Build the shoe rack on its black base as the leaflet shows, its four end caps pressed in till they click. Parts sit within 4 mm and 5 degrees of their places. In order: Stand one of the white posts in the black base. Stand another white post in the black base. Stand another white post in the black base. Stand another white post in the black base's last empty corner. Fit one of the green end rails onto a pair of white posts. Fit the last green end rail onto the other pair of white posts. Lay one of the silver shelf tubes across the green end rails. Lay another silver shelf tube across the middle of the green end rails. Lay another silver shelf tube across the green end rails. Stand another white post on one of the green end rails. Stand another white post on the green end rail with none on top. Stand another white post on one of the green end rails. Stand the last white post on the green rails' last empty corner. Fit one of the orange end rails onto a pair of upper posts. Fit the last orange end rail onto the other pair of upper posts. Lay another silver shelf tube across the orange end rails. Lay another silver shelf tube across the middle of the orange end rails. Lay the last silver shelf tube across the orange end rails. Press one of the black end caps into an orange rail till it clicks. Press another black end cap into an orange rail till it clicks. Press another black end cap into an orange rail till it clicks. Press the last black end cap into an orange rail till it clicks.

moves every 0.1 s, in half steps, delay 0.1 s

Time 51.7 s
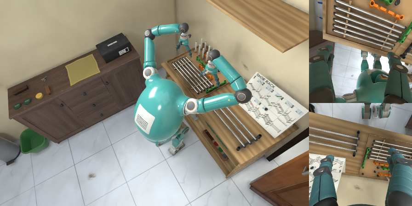C557 R563765460500600499432500574126t500425646i512574647m488574647e598735401 L524774548500600500567500426126t500575645i512426647m488426647e456737569

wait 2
R500502500 L500502500
Re500494497 Le497494500
Re499488494 Le497488500
Re501484493 Le496484502
Re501484493 Le496484502
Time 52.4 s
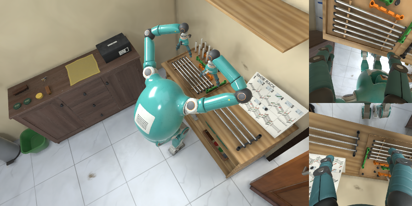C557 R563765460500600499432500574126t500425646i512574647m488574647e598734400 L524774548500600500567500426126t500575645i512426647m488426647e455736569

Re499480492 Le494480501
Re500478490 Le494478501
R500502500e500476490 L500502500e494474501
Re499472489 Le494472501
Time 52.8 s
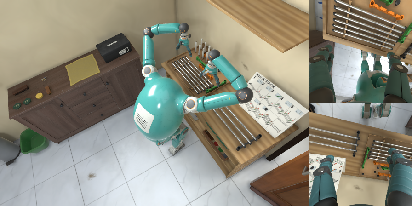C557 R563765460500600499433500574126t500425646i512574647m488574647e598730398 L524774548500600500567500426126t500575645i512426647m488426647e454732569

Re499470489 Le494470501
Re499468489 Le494468501
Re498466490 L502502501e496466499
R500502500e498466490 Le496466499
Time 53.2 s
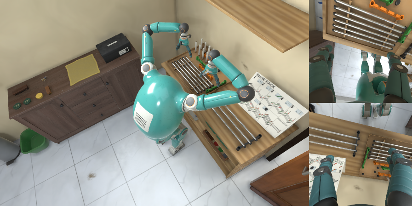C557 R563765460500600499433501574126t500425646i512574647m488574647e597723396 L524774548500600500567500426126t500575645i512426647m488426647e453725569

Re498466490 Le497466497
Re496464492 Le497466497
Re496462492 Le498464496
Re495460493 Le499462494
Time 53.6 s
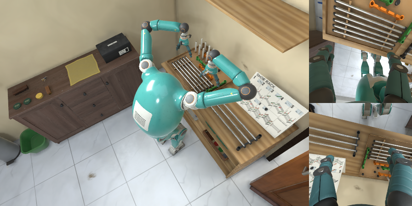C557 R563766460500600499433501574126t500425646i512574647m488574647e597716395 L524774548500600500567500426126t500575645i512426647m488426647e453718569

Re492458494 Le501460493
R498500499e492458494 Le499460492
Re489456494 Le500458490
Re488454495 L500500500e502458486
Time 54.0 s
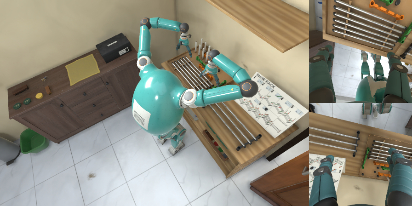C557 R563765460500600499433501574126t500425646i512574647m488574647e595707393 L524774548499600500567500426126t500575645i512426647m488426647e453709567

R500500500e488462495 L500500500e503466487
Re490470497 Le502474488
R500500500e493482499 L498502499e500482490
Re491480495 L500490500e495482491
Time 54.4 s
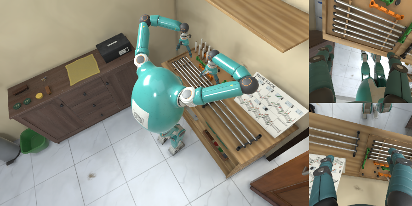C557 R563766460500600499433501574126t500425646i512574647m488574647e593699393 L524775548499600499567500426126t500575645i512426647m488426647e453702565

Le501494496
hold
hold
hold
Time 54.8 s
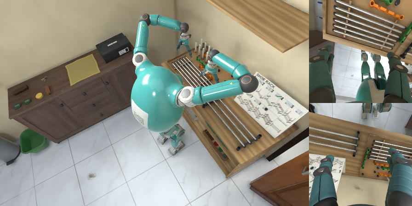C557 R563765460500600499433501574126t500425646i512574647m488574647e592696393 L524774548499600499567500426126t500575645i512426647m488426647e453700563

hold
R498496499
hold
L502498501
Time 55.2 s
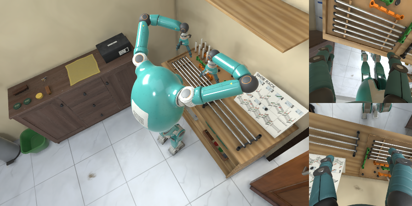C557 R563765460500600499433501574126t500425646i512574647m488574647e592696393 L524774548499600499567500426126t500575645i512426647m488426647e453700563

L500500510500494500500
L494506529498484499500
L489512554497472497500e470532517
L477520577495462496500e461548522
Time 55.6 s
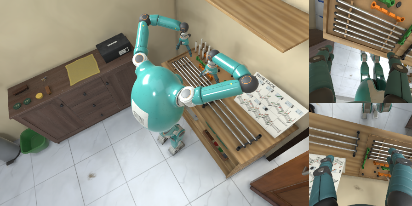C557 R563765460500600499433501574126t500425646i512574647m488574647e592696393 L524775550500600499571499430126t500575645i512426647m488426647e452700564

L464528597496452499500e448552522
L446532611497444500500e441550518
L430536616497440503500e436550514
L417534613499440504500e434544508
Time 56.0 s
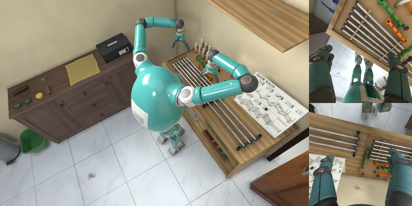C557 R563765460500600499433501574126t500425646i512574647m488574647e592696393 L517781570502600496590497458126t500575645i512426647m488426647e441711568

L410530602502446507500e439534501
L414524585504454508500e447524498
L430520562502464507500e460520498
L457510537502478504500
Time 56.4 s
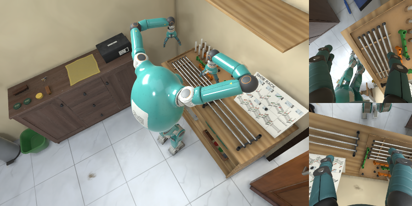C557 R563765460500600499433501574126t500425646i512574647m488574647e592696393 L498787591499600496600501496126t500575645i512426647m488426647e429719569

L482502516
L496500502502498501500
hold
hold
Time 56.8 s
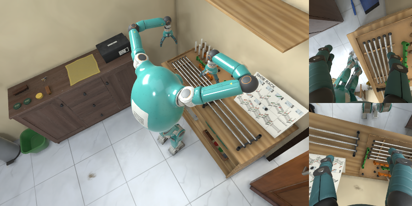C557 R563765460500600499433501574126t500425646i512574647m488574647e592696393 L492789596497600497600503507126t500575645i512426647m488426647e426720569

hold
hold
R510514485t500506500i500494500m500494500 L487482497t500493500i500507500m500507500
R521530468t500512500i500488500m500488500 L471468494500496500500t500488500i500512500m500512500
R535544448i500489500m500489500 L452466489500484500500t500488500i500512500m500512500
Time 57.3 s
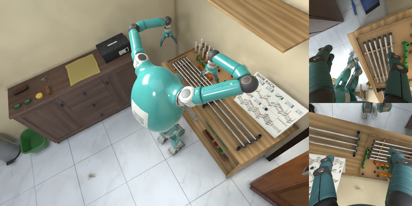C557 R564766459500600499433501574126t500426646i512572647m488572647e592697391 L491788596497600497600503507126t500574646i512428647m488428647e425720569

R544554438500502500500t500510499i500490499m500490499 L436476486500474500500t500490500i500511500m500511500
R554560435500504500500t500507500i500489500m500489500 L428492487499468502500t500493500i500511500m500511500
R561562436500506500500t500506500i500489500m500489500 L424508489499464502500t500495500i500511500m500511500
R568562440500508500500t500505500i500488500m500488500 L423520496499464502500t500495500i500511500m500511500
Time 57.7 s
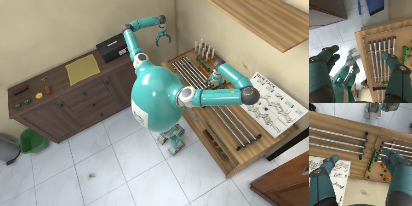C557 R573777447500600499434500575101t500440646i512558647m488558647e591704377 L479783594497600497597504523100t500560646i512443647m488443647e413716564

R571560442501508498500t500506500i500489500m500489500 L425524503499464502500t500494500i500511500m500511500
R571558442501506498500t500507500i500489500m500489500 L433522509499466502500t500493500i500511500m500511500
R567560438498506499500t500508500i500495500m500495500 L440518513499472502500t500492500i500511500m500511500
R558562434498508499500t500509500i500495500m500495500 L453514510500480503500t500491500i500512500m500512500
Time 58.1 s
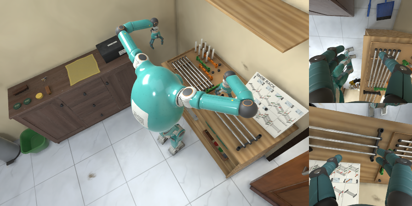C557 R588791434499600500438500578080t500447646i512544647m488544647e586710363 L463787594497600495588505548080t500553646i512456647m488456647e402714559

R546562426500508500500t500509500i500496500m500496500 L465510507502488501500t500491500i500512500m500512500
R528558416501508498500t500509500 L482506503t500491500i500512500m500512500
R510556410500506497500t500504499i500494499m500494499 L494502501500498500500t500491500i500511500m500511500
R491554407498506499500t500502500i500499500m500499500 Lt500489500i500506500m500506500
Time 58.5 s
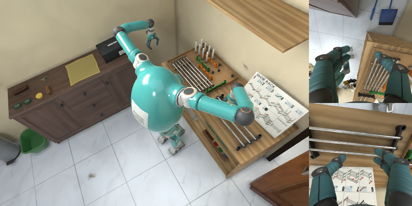C557 R598804418499600500442500582065t500457646i512539647m488539647e581713353 L455789595497600495582505557057t500543646i512469647m488469647e398713556

R480550408500508500500t500507499i500495499m500495499 Lt500488500i500505500m500505500
R469548409500508500500t500502500i500501500m500501500e446502452 Lt500487500
R460548410500508500500 Lt500496499i500505499m500505499
R455548416500506500500 Lt500488496i500511497m500511497
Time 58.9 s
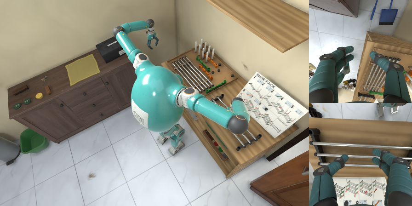C557 R594815397500600499447501585056t500463645i512536646m488536646e570713343 L455790595497600495582505557036t500530646i512476647m488476647e398713556

R451550415500506500500 Lt500497500i500500499m500500499
R446556424500508500500 Li500497500m500497500
R444562430500508500500e505486509
R442570444500508500500e538494526 Lt500501500i500497501m500497501
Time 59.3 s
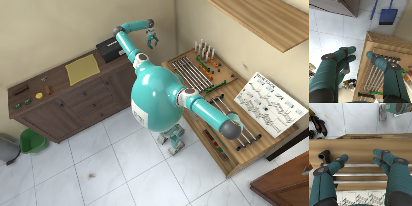C557 R583826380500600499451500587059t500461645i512537646m488537646e561711337 L455789595497600495582505557026t500523645i512480646m488480646e398713556

R441578459500508503500e558518533
R444580480500506503500
R450580498499506502500
R459582521500506500500e576582550
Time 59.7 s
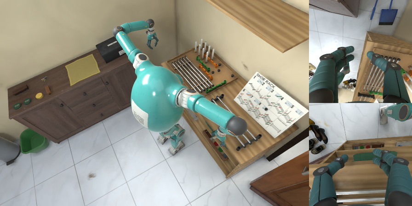C557 R571842370499600499456501590059t500461645i512537646m488537646e572714344 L455789595497600495582505557030t500524645i512477646m488477646e398713556

R466586542502508501500e561602545 Le500500500
R470584555502508501500e547610544
R481568557500506500500
R492548548
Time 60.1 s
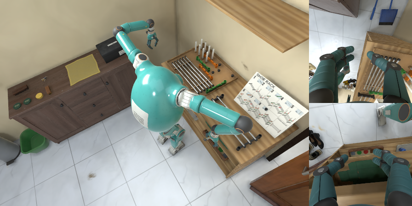C557 R564860377499600499460500592059t500461645i512537646m488537646e586734355 L455790595497600495582505557030t500524645i512477646m488477646e398713556

R495538537500502500500 L499500502
R498522524500502500500
R500508510
hold
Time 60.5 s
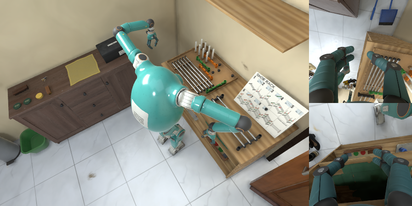C557 R563869386500600499462501592059t500461645i512537646m488537646e590745361 L455789595497600495582505557030t500524645i512477646m488477646e398713556

hold
hold
B500501497
B500502489
R500500500 L500500500 B500503478
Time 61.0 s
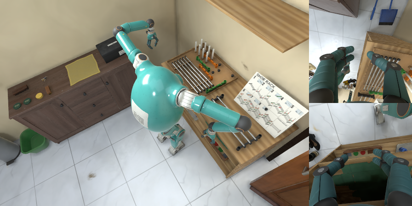C557 R563869386500600499462501592059t500461645i512537646m488537646e589746361 L456789595497600495582505557030t500524645i512477646m488477646e398713556

B499505468
B499507459
B499508450
B499509442
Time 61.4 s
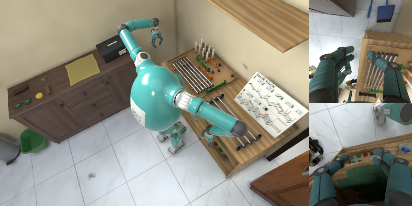C557 R556869379500600499470501595059t500461645i512537646m488537646e580746352 L468789597496600495587505549030t500524645i512477646m488477646e407713564

B499510435
B500512429
B500513424
B499513421
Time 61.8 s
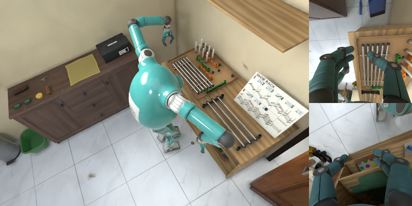C557 R540869367500600499489501599059t500461645i512537646m488537646e559746336 L495789598496600496595505532030t500524645i512477646m488477646e429713577

B499513419
B499513418
B499513419
B499513421
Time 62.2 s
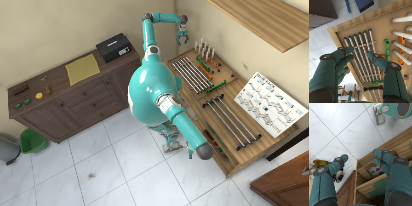C557 R518869358499600500513501599059t500461645i512537646m488537646e528746323 L528789593495600497599505509030t500524645i512477646m488477646e459713587

B500512425
B500511429
B499510435
B499509442
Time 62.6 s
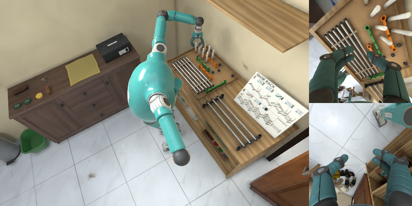C557 R494869353499600500535501594059t500461645i512537646m488537646e497746317 L558789580494600498599506486030t500524645i512477646m488477646e489713590

B499508450
B500507458
B500505468
B500504478
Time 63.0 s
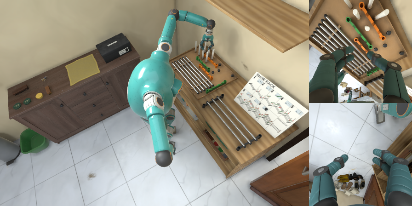C557 R478869353499600500549501587059t500461645i512537646m488537646e475746317 L576789567494600499596506471030t500524645i512477646m488477646e510713588

B499502488
hold
hold
hold
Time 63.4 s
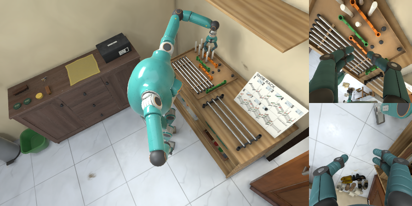C557 R474869354499600500553501585059t500461645i512537646m488537646e469746318 L581789563494600500594505467030t500524645i512477646m488477646e515713587

hold
hold
hold
L493498520
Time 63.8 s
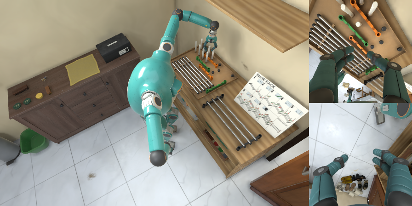C557 R474869354499600500553501585059t500461645i512537646m488537646e469746318 L581789564494600500594505467030t500524645i512477646m488477646e515713587

L487496547500498500500
L480494571500488500500
L475496586500478500500
L476500595502470501500
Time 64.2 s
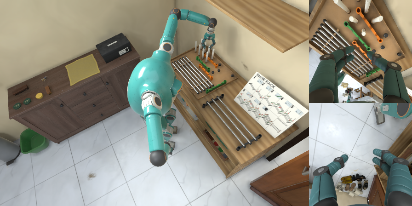C557 R474869354499600500553501585059t500461645i512537646m488537646e469746318 L578788575494600499596505473030t500524645i512477646m488477646e511712588

L479506594502464501500
L486516592502462501500
L491524592502462501500
L498532590502462501500
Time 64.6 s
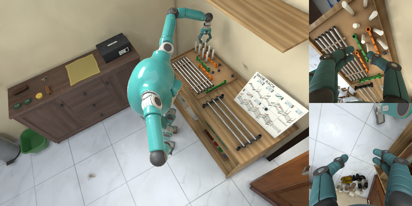C557 R474869354499600500553501585059t500461645i512537646m488537646e469746318 L574791595494600498600506498030t500524645i512477646m488477646e506710589

L504536589502462501500
L510538589502464501500
L511538587502464501500
L513538581502466501500
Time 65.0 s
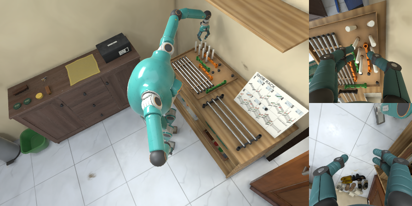C557 R474869354499600500553501585059t500461645i512537646m488537646e469746318 L575798614493600497596508526030t500524645i512477646m488477646e512715589

L512534573503470500500
L508526556503480500500
L505518541503488500500
L503508521
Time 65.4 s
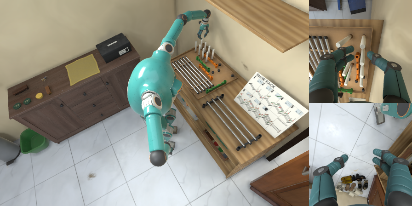C557 R474869354499600500553501585059t500461645i512537646m488537646e469746318 L577805628493600496590508544030t500524645i512477646m488477646e523725587

hold
L500500500500500500500
L500500500
hold
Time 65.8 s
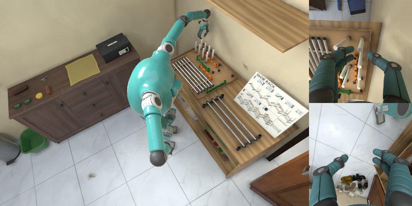C557 R474869354499600500553501585059t500461645i512537646m488537646e469746318 L577806629493600496589508545030t500524645i512477646m488477646e525728586

hold
hold
L499514502t500496500i500505500m500505500
L500526503499500502500
L500534503t500496500i500505500m500505500
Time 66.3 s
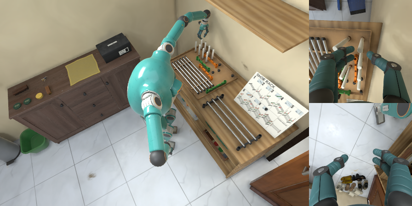C557 R474869354499600500553501585059t500461645i512537646m488537646e469746318 L577808630493600496589508545027t500523645i512479647m488479647e525728586

L500532500i500501500m500501500
L500528500t500493498i500505499m500505499
L500520500t500498499i500502499m500502499
L500512500t500493498i500507498m500507498
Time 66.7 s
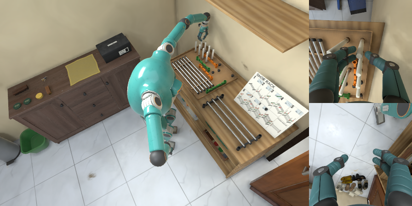C557 R474869354499600500553501585059t500461645i512537646m488537646e469746318 L577814630492600496589509545017t500517644i512483646m488483646e527733585

Lt500502502i500499501m500499501
Li500498501m500498501
L500500500t500500501i500501501m500501501
Lt500495500i500504500m500504500
hold
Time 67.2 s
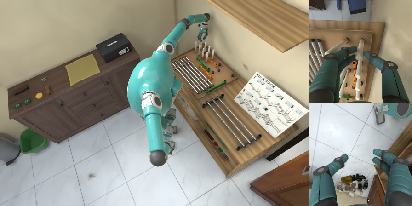C557 R474869354499600500553501585059t500461645i512537646m488537646e469746318 L577815630492600496589509545016t500518646i512484646m488484646e528734585

Lt500495500i500505500m500505500
Lt500501500i500504500m500502500
Lt500497499i500501499
Lt500491496i500505497m500506497
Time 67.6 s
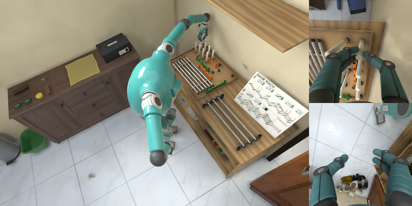C557 R474869354499600500553501585059t500461645i512537646m488537646e469746318 L577815630492600496589509545008t500514646i512489647m488488647e528734585

Lt500484493i500509496m500510496
hold
Li500510496m500510496
hold
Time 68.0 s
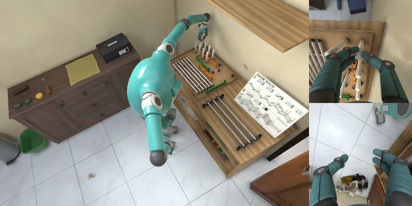C557 R474869354499600500553501585059t500461645i512537646m488537646e469746318 L577815630492600496589509545004t500511645i512489646m488489646e528734585

Li500511496
Lt500487494m500511496
L500496500
L500478500e498480499
L501452498
L499424494t500486493i500511495m500511495
L497406487
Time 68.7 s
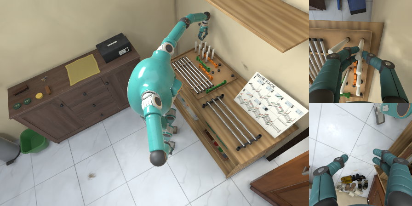C557 R474869354499600500553501585059t500461645i512537646m488537646e469746318 L577810630492600496589509545004t500511645i512489646m488490646e527730585

L496398473i500512495
L496402458t500485493
L495410441
L493422424
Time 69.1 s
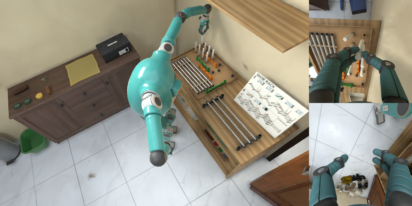C557 R474869354499600500553501585059t500461645i512537646m488537646e469746318 L576789624493600496589508545004t500511645i512490646m488490646e518718587

L490438411
L491456401
L490476396
L491490391
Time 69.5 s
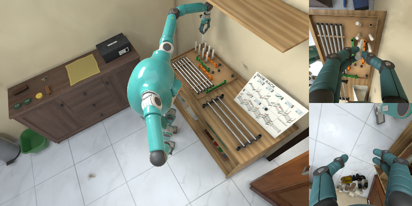C557 R474869354499600500553501585059t500461645i512537646m488537646e469746318 L575776606493600497589508545004t500511645i512489646m488490646e507711589

L491502391
L490512390499500502500
L490520390
L490526393
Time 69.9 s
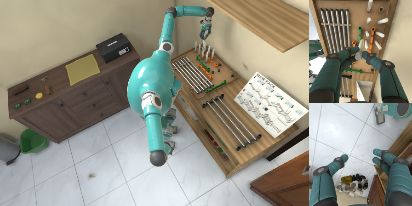C557 R474869354499600500553501585059t500461645i512537646m488537646e469746318 L573775583492600497589508545004t500511645i512490646m488490646e503709589

L492528394
L490528393500502500500
L490530393
L489530395
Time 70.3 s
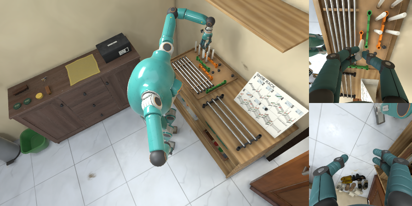C557 R474869354499600500553501585059t500461645i512537646m488537646e469746318 L571781560492600497589508544004t500511645i512490646m488490646e507709589

L489530395
L489530395e555514484
L489528395e563514477
L490526396e568514471
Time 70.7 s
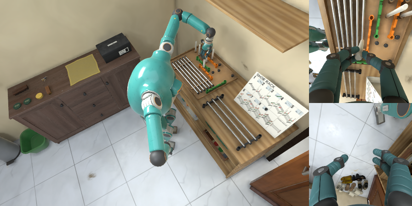C557 R474869354499600500553501585059t500461645i512537646m488537646e469746318 L568788537492600497589509544004t500511645i512490646m488490646e517713586

L489528395
L487522393498500499500
L486522392
L487520390
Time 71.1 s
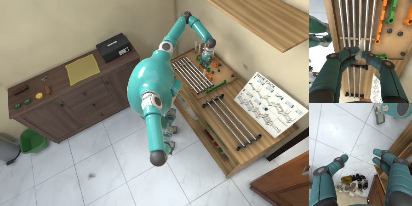C557 R474869354499600500553501585059t500461645i512537646m488537646e469746318 L566793514492600497589508544004t500511645i512490646m488490646e533717579

L489520392e579522430
L487518393e575518419
L487518393
L487518393
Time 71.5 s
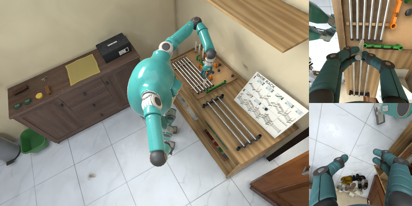C557 R474869354499600500553501585059t500461645i512537646m488537646e469746318 L563797491492600497590508544004t500511645i512490646m488490646e550722564

L486518392
L487518393
L488518399
L489516410e527512411
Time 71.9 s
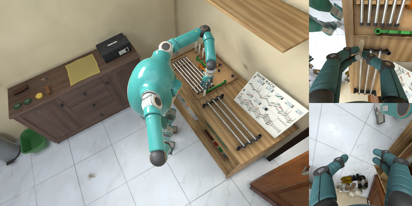C557 R474869354499600500553501585059t500461645i512537646m488537646e469746318 L560801468492600497589508544004t500511645i512490646m488490646e563728543

L492512434
L496508458498500499500
L497506482
L499502494
